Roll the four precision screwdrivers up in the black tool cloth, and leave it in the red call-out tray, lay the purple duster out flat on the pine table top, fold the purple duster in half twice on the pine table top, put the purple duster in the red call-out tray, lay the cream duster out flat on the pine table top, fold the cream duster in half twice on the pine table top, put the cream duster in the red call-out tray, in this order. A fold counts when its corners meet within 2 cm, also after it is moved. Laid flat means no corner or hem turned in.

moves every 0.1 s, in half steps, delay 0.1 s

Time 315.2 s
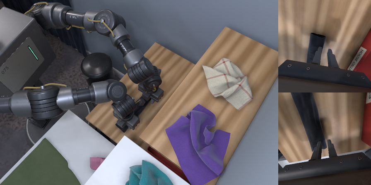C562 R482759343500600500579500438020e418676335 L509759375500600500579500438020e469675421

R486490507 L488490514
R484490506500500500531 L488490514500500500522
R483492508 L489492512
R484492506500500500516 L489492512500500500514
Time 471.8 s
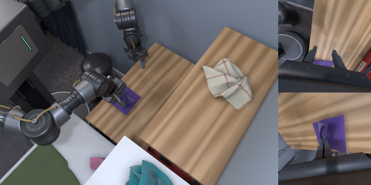C562 R474751380525592531441540430003e416682315 L495748419511599491578486439050e474657481

R475470469
R471474466500498500500
R470476464
R470480464500498500500
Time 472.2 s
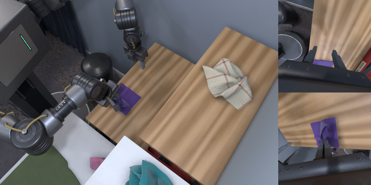C562 R468744372525592532441540430003e412677304 L495747419511599491578486439050e474657480

R468482463
R470484465500498500500
R473488468
R483494479498498501500
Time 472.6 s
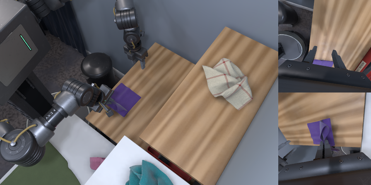C562 R462741366525591532442541429003e408676297 L495747419511599491578486439050e474656481

R492498490495500505500
R504506507492500506500
R514510520
R522514526495500503500
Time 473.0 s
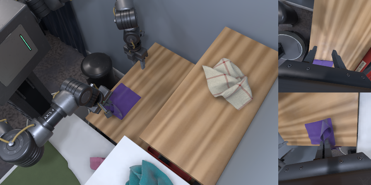C562 R461742365522593529441536428003e408675297 L495747419511599491578486439050e474656480

R524516529495500503500
R524518529
R520520526
R519524523500502500500
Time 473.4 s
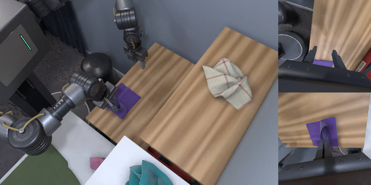C562 R467746371520594527441534427003e413676307 L495747419511599491578486439050e474656480

R517524521
R517524521
R517524521500502500500
R517522521
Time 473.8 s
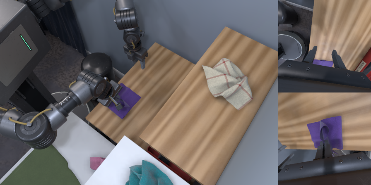C562 R470750375520594527440534427003e415678311 L495747419511599491578486439050e474656480

R515522520502502499500
R514520520
R514522518
R516520518500498498500
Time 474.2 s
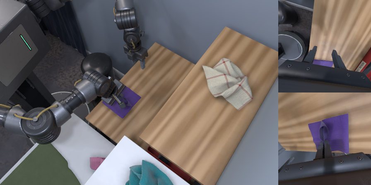C562 R473755379521594527439535428003e417681316 L495747419511599491578486439050e474656480

R514520518
R510512511500500498500
hold
hold
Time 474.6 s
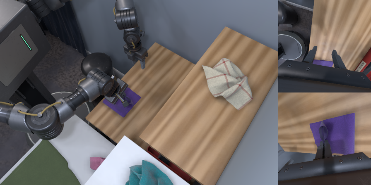C562 R476758382522594528440535428003e418684321 L495747419511599491578486439050e474656480

hold
hold
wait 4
R504504507502502500500
R509510515501504502500
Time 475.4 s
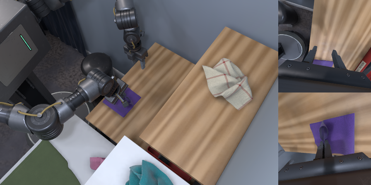C562 R476758382522593528440536428003e418684321 L495747419511599491578486439050e474656480

R512514519501506502500
R512512517
R509510513500504500500
R506508510
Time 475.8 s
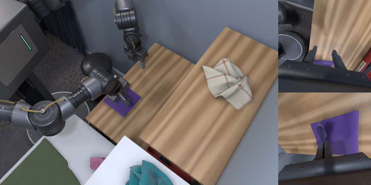C562 R478760386522593528437536431003e419686326 L495747419511599491578486439050e474656480

R504508507
R504508507
R505506505
R505506505
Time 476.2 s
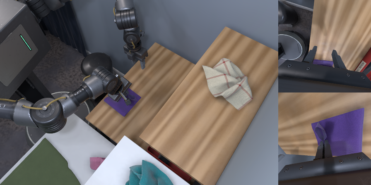C562 R479762387522593528437535431003e419687328 L495747419511599491578486439050e474656480

hold
R501502502
R500500500
hold
hold
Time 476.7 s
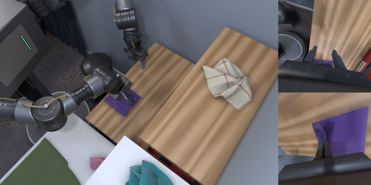C562 R480763388522593528437536431003e419687329 L495747419511599491578486439050e474656480

R502500500500500500510
R503498503
hold
R503498503500498500511
R503498503
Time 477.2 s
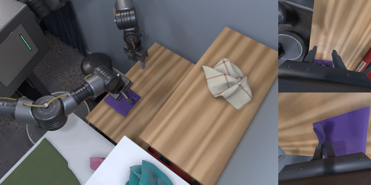C562 R480763388522593528437535431018e420687330 L495747419511599491578486439050e474657480

R503498505
R503500505
R503500505
R504500507502500499500
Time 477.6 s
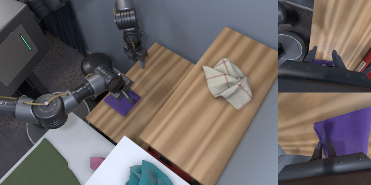C562 R481762389522593528437535431018e420686332 L495747419511599491578486439050e474656480

R506500510
R508500510502500499500
R510500511502500499500
R510500511502500499500
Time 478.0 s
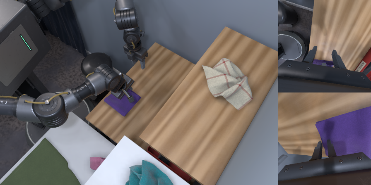C562 R483762391523593530438537431018e420687333 L495747419511599491578486439050e474656480

R508500510503500497500
R507498512
R507498512502500499500
R509496513502500499500
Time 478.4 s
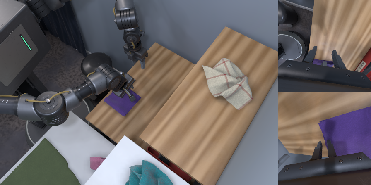C562 R484762394524592532438539432018e420687335 L495747419511599491578486439050e474656480

R508494508
R506484508503500497500
R503474505505500495500
R500470498507500496500
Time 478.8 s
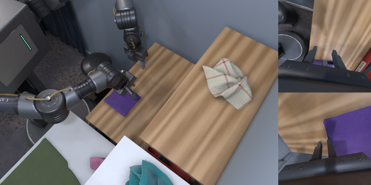C562 R486760396526591534439542433018e420686335 L495747419511599491578486439050e474656480

R498470493505500495497
R489474485
R484478475500498498495
R479482468500498498500
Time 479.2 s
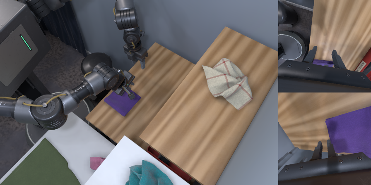C562 R484754393528589536441545434013e419685328 L495747419511599491578486439050e474656480

R478486465500496498497
R476486463e488486450
R478486465
R485492478498498500500
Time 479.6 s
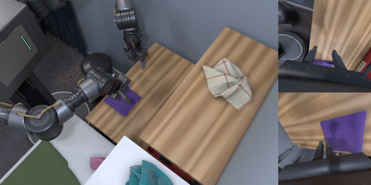C562 R480751385528589536442546433009e417682317 L495747419511599491578486439050e474657481

R494498492
hold
hold
hold
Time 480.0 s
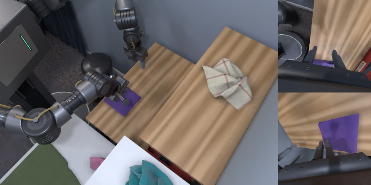C562 R479751385528589536443546432009e417682316 L495747419511599491578486439050e474657481

R498498500 L498498500
R498490500e500492500 L498490500e500490500
R500474500e500474500 L500474500e500472500
R500458500e500460500 L500458500e500458500
R500452500e500454500 L498452500e500454500
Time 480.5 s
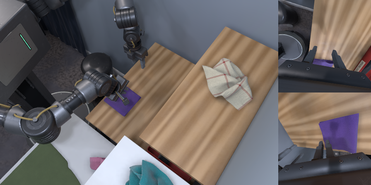C562 R479747384528589536443546432009e417677316 L495744419511599491578486439050e474652481

R498456500e500456500 L498456500e500456500
R500470500e500468500 L500470500e500468500
hold
R500498500
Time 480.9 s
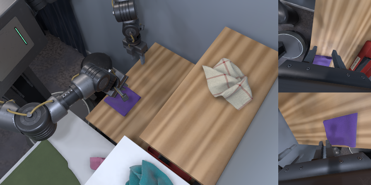C562 R479740384528589536443546432009e417671316 L495736419511599491578486439050e474645480

hold
hold
hold
R485498480500500502503 L497500495
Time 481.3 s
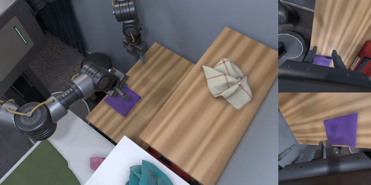C562 R479740384528589536443546432009e417671316 L495736419511599491578486439050e474645480

R470498457498498501506 L499504489501500502503
R462498445498498501500 L498508483503500503500
R462496445498498501500 L499508481505500503504
R462496447497498503500 L497508481503500503500
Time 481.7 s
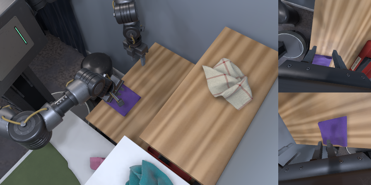C562 R473739377527590535443544431015e414671309 L495737417509599493578488439054e475646478

R461496449495498503505 L495510480503500505500
R463498449 L489516470503500505500
R464498448496498501500 L487522462503500503500
R462500447497498503500 L483526452503500503500
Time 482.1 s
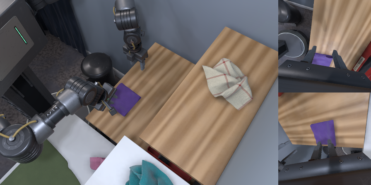C562 R465739365525591532443541429020e408670296 L493741411506600496579492439054e477647469

R461500449497498503505 L482528448503500503500
R463500449497500503500 L482528448503500505500
R465500452495500503500 L482530450
R465500452495500505500 L482528450501500502500
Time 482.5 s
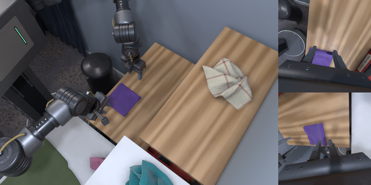C562 R458739355524592531443539428025e403670289 L490746402503600498579496438054e478650459

R465500452495500505505 L482528450503500503500e499516440
R465500450 L481528452503500505500e497516439
R467500452497500503500 L482530456
R477500469 L487532464501500502500
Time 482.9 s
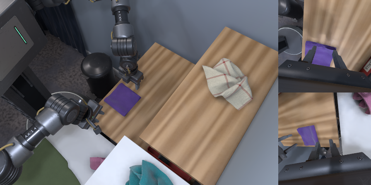C562 R450739344521594528442535427030e396668279 L486753391501600500579499438054e478656445

L488532472
R500500500 L493532480
L494532484
L496520491
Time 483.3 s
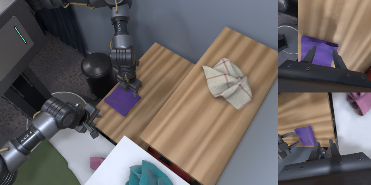C562 R449739343521594527442534426030e395668278 L484759386500600500579500438054e477661439

hold
hold
hold
L500500500
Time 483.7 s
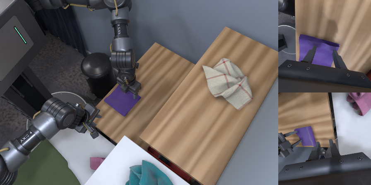C562 R449739343521594527442534426030e395668279 L484760385500600500579500438054e477661438

L500504500
L499510498
L499514498
L500516500
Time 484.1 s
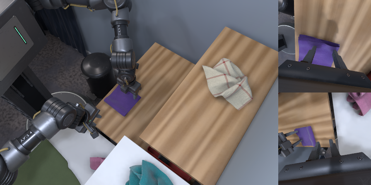C562 R449739343521594527442534426030e395668279 L484762385500600500579500438054e477662438

L500516500
L498516500
L499512498
hold
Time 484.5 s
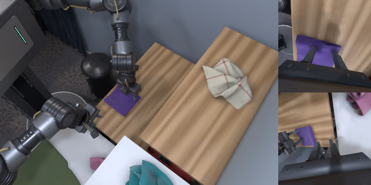C562 R449739343521594527442534426030e395668279 L484765385500600500579500438054e477665437

hold
hold
R502516523505500495496
R502532548511500490500
R501542562513500489496e504548507
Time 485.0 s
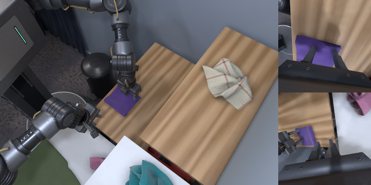C562 R449741346523593529443537427027e395672279 L484765385500600500579500438054e477665437

R501540562513500489496
R502540558515500489500
R503538554515500489496
R505536547511500490496
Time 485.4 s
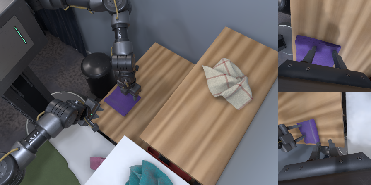C562 R449749358529588538446548431022e396683281 L484765385500600500579500438054e477665437

R505532538508500494496
R507530531505500495496
R506528526505500495496
R504528526505500495496
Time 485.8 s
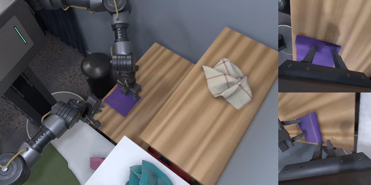C562 R451756365533584543448554434014e396691284 L484765385500600500579500438054e477665437

R504526526505500495496
R504518517503500497497
R503506505500500498497
R500500500500500500500
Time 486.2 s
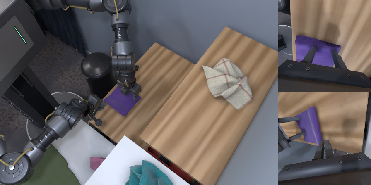C562 R451760370535582545450557435005e396695285 L484765385500600500579500438054e477665437

R498500500500500500497
hold
R503500505
R511502513
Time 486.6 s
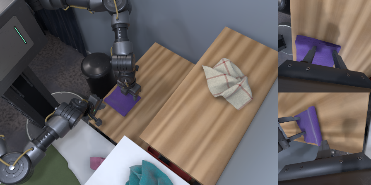C562 R451760370535582545450557435000e396695285 L484765385500600500579500438054e477665437

R516502518
R515504520
R514504518502500500500
R511506515
